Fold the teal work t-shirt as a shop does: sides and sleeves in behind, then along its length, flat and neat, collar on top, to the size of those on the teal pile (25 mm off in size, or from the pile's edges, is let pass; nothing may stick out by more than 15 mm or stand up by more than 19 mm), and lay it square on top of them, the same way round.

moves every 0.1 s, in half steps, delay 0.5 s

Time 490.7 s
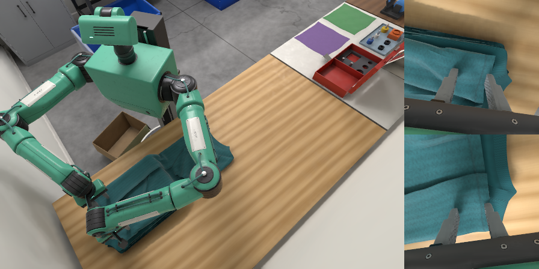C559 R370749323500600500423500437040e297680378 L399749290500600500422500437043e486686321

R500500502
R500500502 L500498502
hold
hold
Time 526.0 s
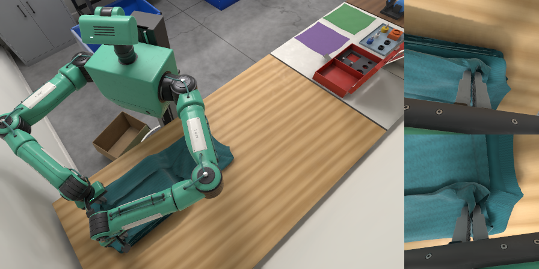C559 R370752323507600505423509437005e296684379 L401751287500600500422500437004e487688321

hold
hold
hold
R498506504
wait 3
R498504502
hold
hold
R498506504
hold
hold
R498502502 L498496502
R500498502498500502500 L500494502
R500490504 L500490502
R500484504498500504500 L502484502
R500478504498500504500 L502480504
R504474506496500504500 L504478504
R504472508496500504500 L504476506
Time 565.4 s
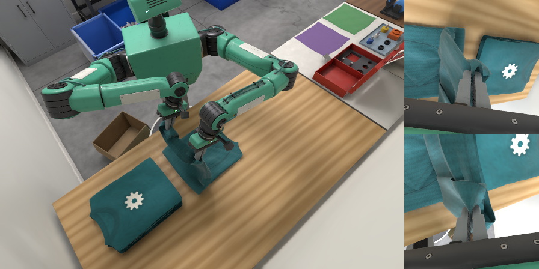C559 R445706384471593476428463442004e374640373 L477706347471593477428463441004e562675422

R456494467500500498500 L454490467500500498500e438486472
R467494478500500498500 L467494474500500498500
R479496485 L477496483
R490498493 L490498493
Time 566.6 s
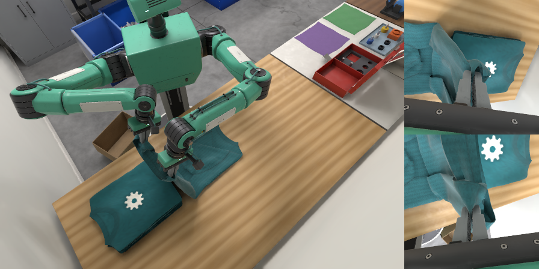C559 R423701367474594479427466441004e345644378 L455700330474594479427467441004e533668406

R506496504 L506496504
hold
hold
hold
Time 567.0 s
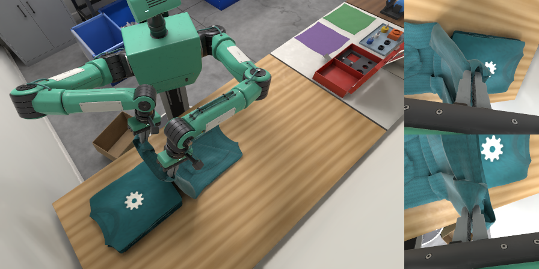C559 R423701367474594479427466441004e345644378 L455700330474594479427467441004e533668406

hold
hold
hold
hold
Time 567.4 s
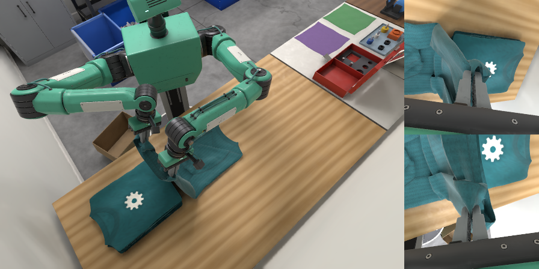C559 R424700367474594479427466441004e346643377 L456699330474594479427466441004e534668406

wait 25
R500496502 L500496502500500498500
R500492502502500498500 L500492502
R498488500 L498486502
R498484500 L496484500502500500500
R498480500 L496482500502500498500
R496478500500500498500 L496480500
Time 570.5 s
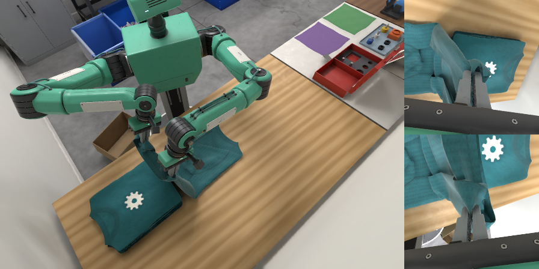C559 R424700367474594479427466441004e346643377 L456699330474594479427467441004e534668406

R496480500502500498500 L496480500500500498500
R496484500 L496482500
R498488500 L498486500
R500490500500500498500 L500490500
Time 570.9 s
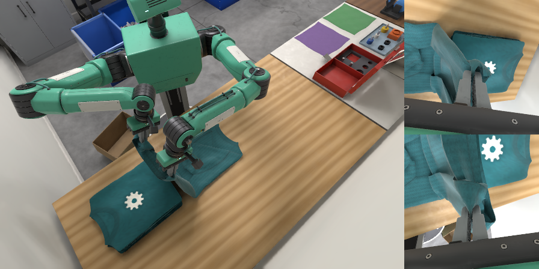C559 R423699367475595480426468441004e345643378 L455697330475595480426468441004e532666406

L500492502500500498500
hold
hold
hold
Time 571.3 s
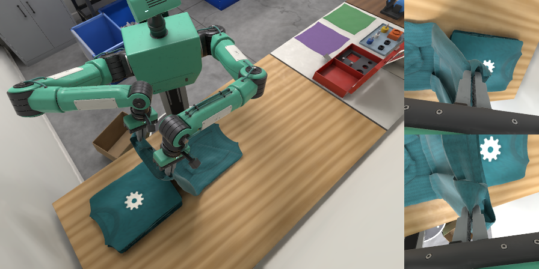C559 R422695366476595481426469440004e343643379 L454694329476595481426469440004e529664405

hold
hold
hold
hold
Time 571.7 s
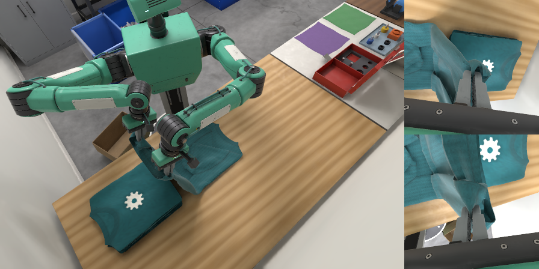C559 R422694365476595481426470440004e343643379 L453692329477595481426470440004e527663405

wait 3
R500492502 L500494502
R496488500e496494506 L496488498
R492486496e491490510 L490484495
R488484493502498498500e487490511 L488482495502500498500
R486484491e485490513 L486482491
R485488489502500498500e485492513 L485486489
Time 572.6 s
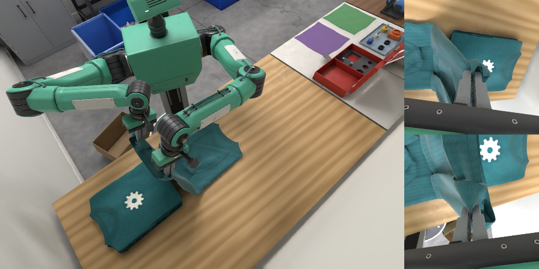C559 R422694365476595481426470440004e343643379 L453692329477595481426470440004e527663405

R485494489e486500507 L484492491500498498500
R487498489e486504503 L486496491
R486506491 L486506491500500500500
R486512491 L488514491
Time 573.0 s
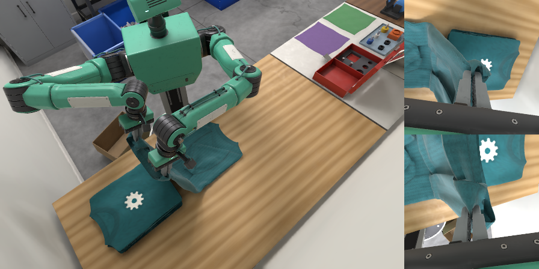C559 R420691364478596482426471439004e341641381 L451689327478596482426471440004e524662404

R490518493 L488518491
R490520495 L490518493
R492516498 L494516498
R496510498 L498512500
